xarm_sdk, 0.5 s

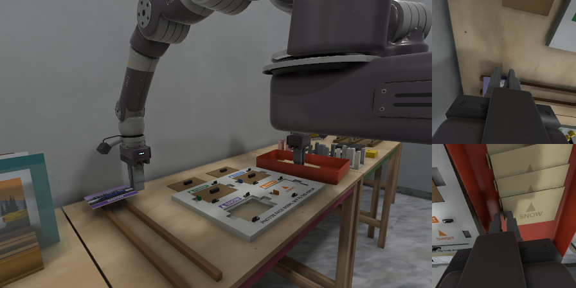R 331 -325 35, -1 0 -100, 9 -100 -1, 15. L 577 206 46, 2 0 -100, -100 1 -2, 18. Base. Camera -60 475 300, 71 -67 -20, -69 -72 -3
right.set_servo_cartesian([331.2, -325.3, 34.6, -179.7, 0.5, 5.1])
right.set_gripper_position(140)
left.set_servo_cartesian([576.7, 206.4, 46.2, -178.7, 0.1, -90.3])
left.set_gripper_position(165)
base.move(0.0, 0.0, 0.0)

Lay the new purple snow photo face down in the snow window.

right.set_servo_cartesian([349.3, -302.7, 99.7, -186.0, -12.7, 5.7])
left.set_servo_cartesian([522.9, 193.3, 81.8, -157.9, 0.7, -90.1])
left.set_gripper_position(93)
base.move(-0.1, 0.1, 0.0)
